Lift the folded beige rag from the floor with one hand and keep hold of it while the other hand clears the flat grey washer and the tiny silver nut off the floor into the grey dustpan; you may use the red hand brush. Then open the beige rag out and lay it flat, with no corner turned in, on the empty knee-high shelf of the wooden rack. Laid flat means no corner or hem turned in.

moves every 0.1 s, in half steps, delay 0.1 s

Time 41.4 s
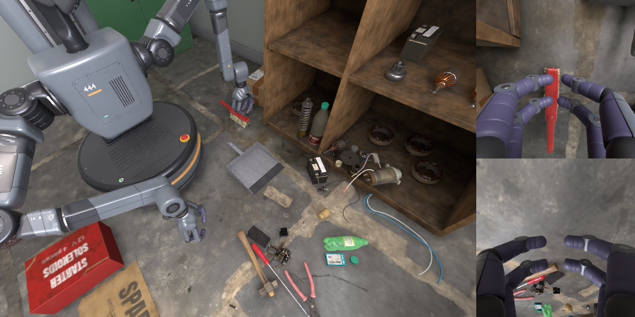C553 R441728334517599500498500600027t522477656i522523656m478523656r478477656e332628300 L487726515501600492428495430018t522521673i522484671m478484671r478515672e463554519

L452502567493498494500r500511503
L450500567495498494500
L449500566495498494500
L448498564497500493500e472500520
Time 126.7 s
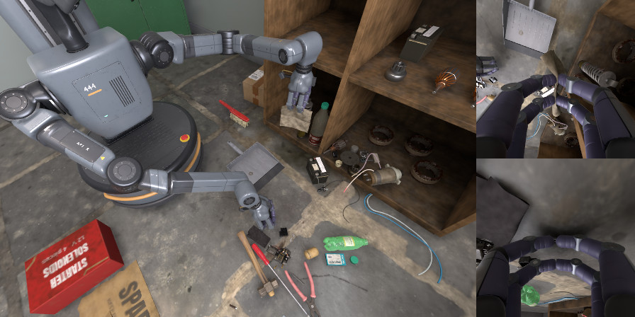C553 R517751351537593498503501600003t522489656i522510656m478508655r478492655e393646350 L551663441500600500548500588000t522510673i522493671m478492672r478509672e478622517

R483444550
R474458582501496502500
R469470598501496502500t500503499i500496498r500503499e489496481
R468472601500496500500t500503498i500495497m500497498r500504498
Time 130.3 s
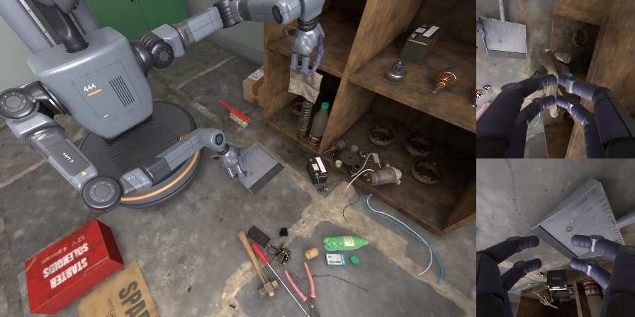C553 R484724403538592503494499600050t522466658i522534658m478534658r478466658e379646331 L555620446518597519565474572000t523510673i522493671m478492672r478509672e481589516

R456452424 L504448505508508494500
R458456429 L504456503506506495500e492460497
R468466445 L504466503505506496500e489464501
R478476462 L502476504503504496500e491470500
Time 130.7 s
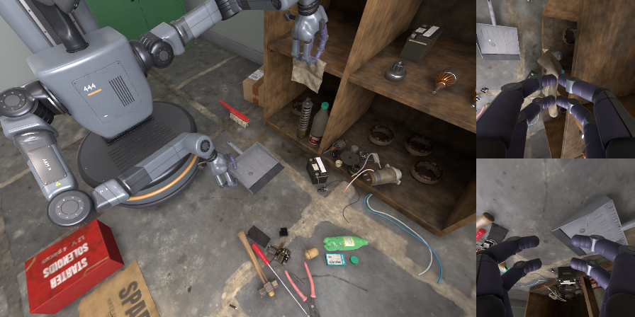C553 R475713387538592503494499600050t522466658i522534658m478534658r478466658e367640316 L557608447523595523568467566000t523510673i522493671m478492672r478509672e480580515

R488490479 L501488502e496486500
hold
R500500500
hold
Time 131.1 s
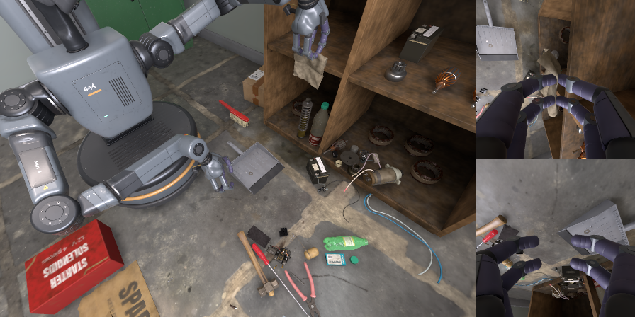C553 R472710382538593503494499600050t522466658i522534658m478534658r478466658e363638312 L557605448525594523569466564000t523510673i522493671m478492672r478509672e479577515

hold
hold
hold
hold
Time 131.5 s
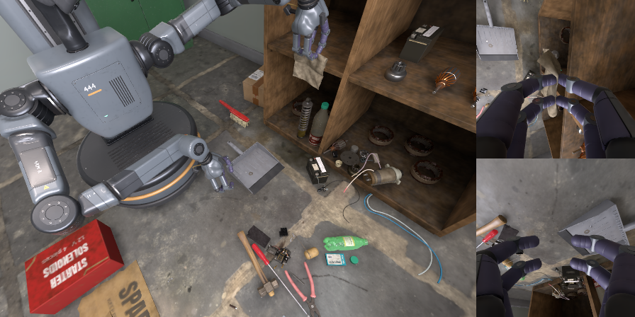C553 R472710382538593503494499600050t522466658i522534658m478534658r478466658e363637313 L557605448525594523569466564000t523510673i522493671m478492672r478509672e479577515

hold
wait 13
L517500517502500499500e495488503
L536502534505500496500e486472504
L547500544506500495500e482464504
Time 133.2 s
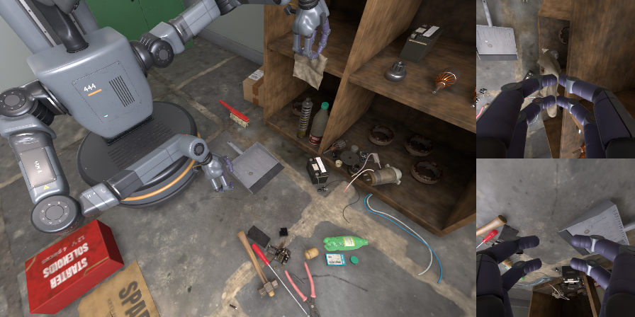C553 R472710382538593503494499600050t522466658i522534658m478534658r478466658e363637313 L559605449525594524568465564000t523510673i522493671m478492672r478509672e478576516

L554500550506500493500e481462502
L556500553506500493500e488478503
L556500553506502493500e498496501
L555504552506502493500
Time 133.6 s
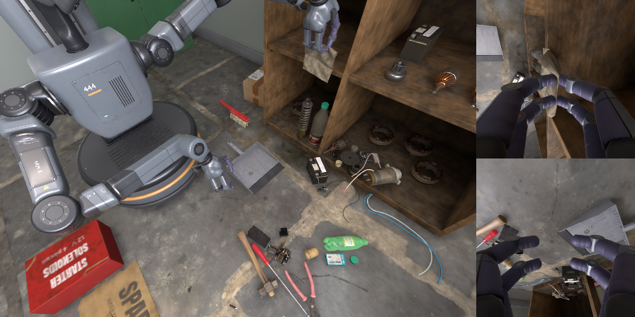C553 R472710382538593503494499600050t522466658i522534658m478534658r478466658e363637313 L570605460529592528567460563000t523510673i522493671m478492672r478509672e475569516

L550510545
L530524526497500504500
L508534507492500511500
L493532494484500514500
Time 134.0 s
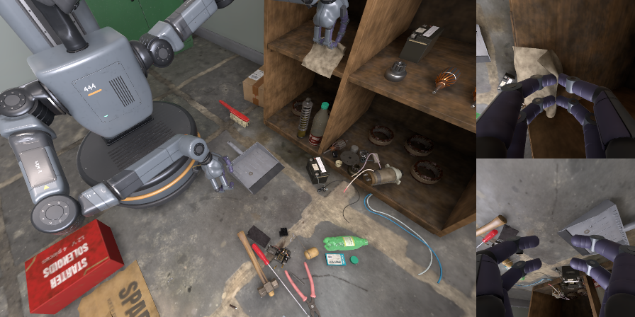C553 R472710382538593503494499600050t522466658i522534658m478534658r478466658e363637313 L580608470530591528567459562000t523510673i522493671m478492672r478509672e476570516

L487524486482500517500
L483520483482500519500
L482520484481500522500
L482522484482500519500
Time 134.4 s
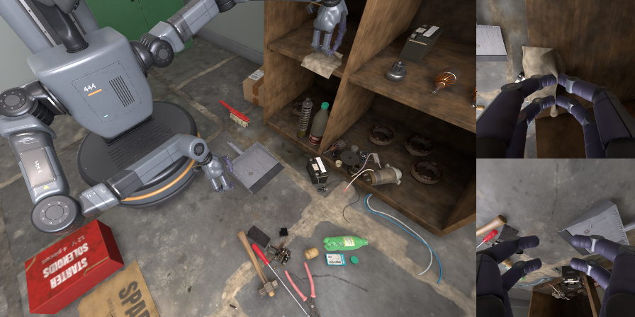C553 R472710382538593503494499600050t522466658i522534658m478534658r478466658e363637313 L578615467518597517571476566000t523510673i522493671m478492672r478509672e478574515

L481520482485500516500
L481520482485500516500
L485518487487500515500
L504514505491500509500
